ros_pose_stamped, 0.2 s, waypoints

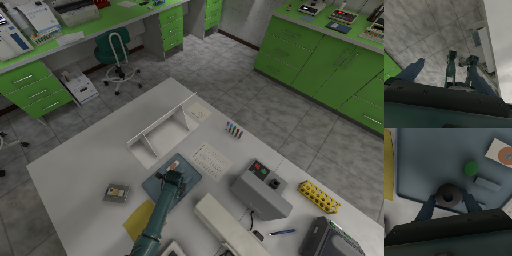R 440 -646 20, 0 0 -100, 95 -30 0, 63. L 326 243 313, 0 0 -100, 0 -100 0, 110. Base. Camera 257 -692 860, 55 -7 -84, -10 -99 1
right_pose: {position: {x: 0.4404, y: -0.6460, z: 0.0196}, orientation: {x: 0.807, y: 0.591, z: -0.001, w: 0.000}}
right_gripper: {position: 0.0627}
left_pose: {position: {x: 0.3261, y: 0.2429, z: 0.3133}, orientation: {x: 1.000, y: 0.000, z: 0.000, w: 0.000}}
left_gripper: {position: 0.1100}
base: {forward: 0.0000, left: 0.0000, turn_left: 0.000}

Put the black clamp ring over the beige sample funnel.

right_pose: {position: {x: 0.4406, y: -0.6460, z: 0.0196}, orientation: {x: 0.806, y: 0.591, z: -0.001, w: 0.001}}
right_gripper: {position: 0.0455}
base: {forward: 0.0000, left: 0.0002, turn_left: 0.000}
